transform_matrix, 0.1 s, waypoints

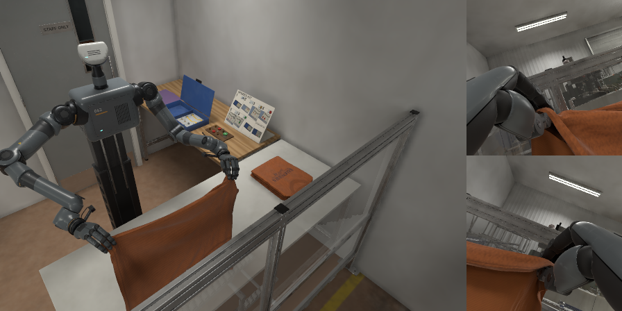R 735 -323 1256, 76 35 -55, 59 -1 80, 0, tips 18 47 120, 24 58 125, 6 55 124, -13 51 121. L 740 248 1258, 73 -43 -53, -59 0 -81, 0, tips 16 -44 121, 24 -56 126, 6 -53 125, -13 -48 121. Base. Camera 1533 -473 2195, -58 54 -60, 67 74 2
right matrix: -0.275 0.593 0.757 0.735 0.937 -0.010 0.348 -0.323 0.214 0.805 -0.553 1.256; gripper: 0.000; thumb: 0.018 0.047 0.120; index: 0.024 0.058 0.125; middle: 0.006 0.055 0.124; ring: -0.013 0.051 0.121
left matrix: -0.351 -0.590 0.727 0.740 -0.901 0.003 -0.433 0.248 0.253 -0.808 -0.533 1.258; gripper: 0.000; thumb: 0.016 -0.044 0.121; index: 0.024 -0.056 0.126; middle: 0.006 -0.053 0.125; ring: -0.013 -0.048 0.121
base: 0.000 0.000 0.000

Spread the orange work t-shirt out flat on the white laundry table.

right matrix: -0.275 0.593 0.757 0.734 0.937 -0.010 0.348 -0.323 0.214 0.805 -0.553 1.256; thumb: 0.021 0.068 0.108; index: 0.023 0.037 0.116; middle: 0.006 0.046 0.119
left matrix: -0.350 -0.587 0.730 0.739 -0.902 0.002 -0.432 0.247 0.252 -0.809 -0.530 1.259; thumb: 0.021 -0.069 0.108; index: 0.022 -0.033 0.115; middle: 0.006 -0.043 0.120; ring: -0.013 -0.047 0.121
